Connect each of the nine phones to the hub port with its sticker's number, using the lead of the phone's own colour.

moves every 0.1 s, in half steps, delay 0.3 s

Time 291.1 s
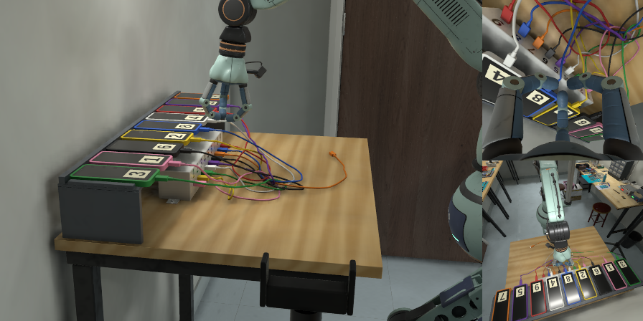C518 R494584588486599498509499400015t500485633i514508633m487508632e582488573

R576480524498536496500
R572486526498538496500
R568488528500540497500
R564490531500538497500
R561492535500536497500
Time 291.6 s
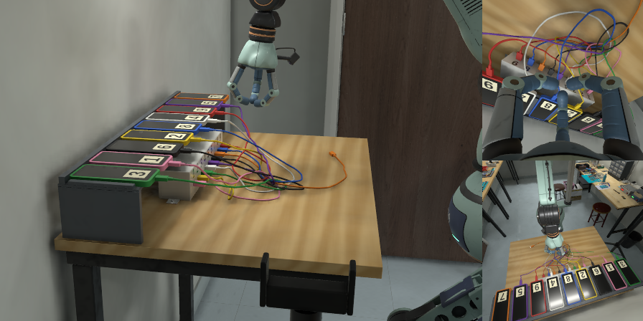C518 R512577593487599500482498402015t500485633i513508633m487508632e596477572

R558496539498536496500
R556498542498538496500
R553502542500536497500
R555508544500536497500
R556518542500538497500
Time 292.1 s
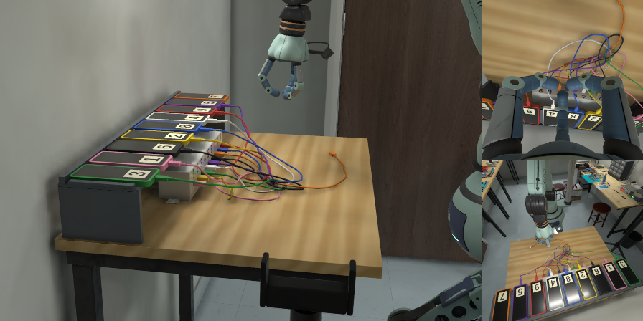C518 R530574603490599503448497415015t500485633i513508633m487508632e608471571

R554524538501538496500
R553532535501538496500
R555542534500538497500
R553548532500536497500
R552552530500534497500
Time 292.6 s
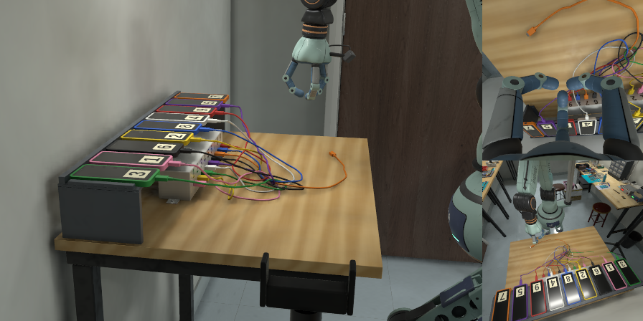C518 R545578614493600505421498439015t500485633i513508632m487508632e612469572

R546548525500530497500
R537544521500526497500
R526540516500518500500
R517538510500510500500
R509522504
